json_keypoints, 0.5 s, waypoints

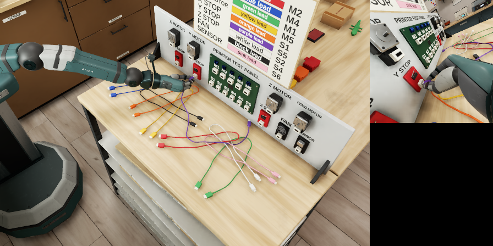R 566 742 56, -4 93 -36, 100 3 -3, 1, tips 15 35 125, 16 56 126, 7 45 63. Base. Camera 1295 88 1009, -47 40 -78, 66 75 -1
{"arm": {"points": [571.0, 630.1, 99.6, 555.6, 741.6, 56.8, 576.3, 742.3, 56.1], "thumb": [15.5, 35.1, 124.8], "index": [15.9, 56.3, 126.0], "middle": [6.7, 45.3, 62.6]}, "base": [0.0, 0.0, 0.000]}

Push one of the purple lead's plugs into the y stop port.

{"arm": {"points": [566.4, 636.2, 99.6, 549.9, 747.9, 57.7, 569.9, 748.5, 56.3], "thumb": [18.4, 66.3, 111.7], "index": [21.9, 27.4, 110.9], "middle": [6.6, 45.3, 62.5]}, "base": [0.1, 0.0, -0.001]}
